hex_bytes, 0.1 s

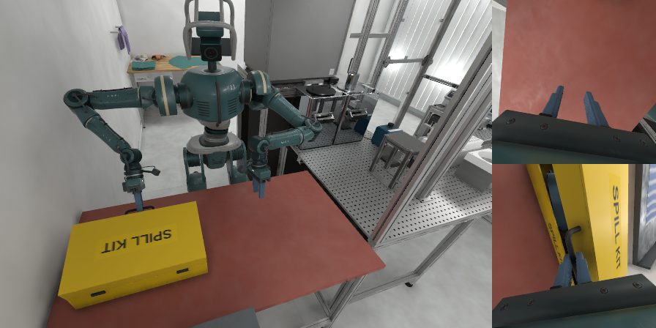R -389 697 613, 18 80 -57, 25 -60 -76, 10. L 76 666 691, 5 98 -21, -42 21 88, 39. Base. Camera 843, 2 60 80, 100 -4 0

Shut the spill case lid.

800800800800800800EC1800800800800800800A44800800800
